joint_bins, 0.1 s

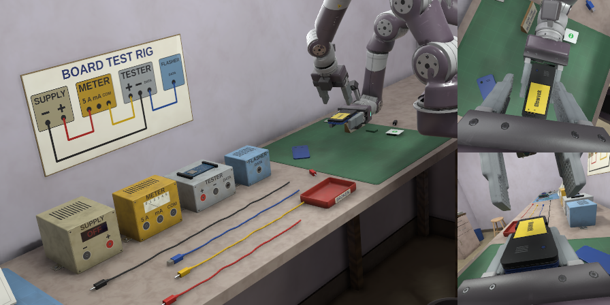R joints 4 63 36 70 -96 -92 -169, 432 7 100, -3 100 1, 100 3 0, 53. L joints -13 24 23 99 51 36 65, 449 -6 171, 5 -48 -88, -100 -8 -1, 66. Torso joints 723. Base. Camera -439 1610 686, 60 -72 -33, -79 -60 -12

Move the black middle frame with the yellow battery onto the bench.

128 128 128 128 128 128 128 117 127 131 131 127 132 126 123 178 128 128 128 128
